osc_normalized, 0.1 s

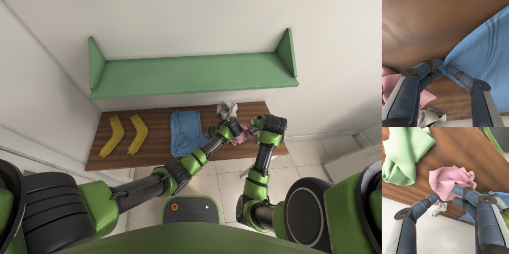R 510 -344 927, 26 16 -95, -67 74 -6, 27, tips 0 -22 145, 12 22 146, -12 21 146. L 495 -138 819, 11 -4 -99, 30 96 -1, 10, tips 0 14 145, 12 -13 147, -12 -13 147. Base. Camera 101 -2 1612, 52 0 -85, 0 -100 0

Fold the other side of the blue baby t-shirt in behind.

[0.000, 0.000, 0.000, 0.000, 0.000, 0.000, 0.58, 0.000, 0.000, 0.000, 0.000, 0.000, 0.000, 0.000, 0.000, 0.000, 0.003, 0.010, 0.000, 0.000, 0.000, 0.000, 0.98, 0.000, -0.010, 0.000, 0.000, 0.009, 0.000, 0.000, 0.009, 0.000, 0.000, 0.000, 0.000]
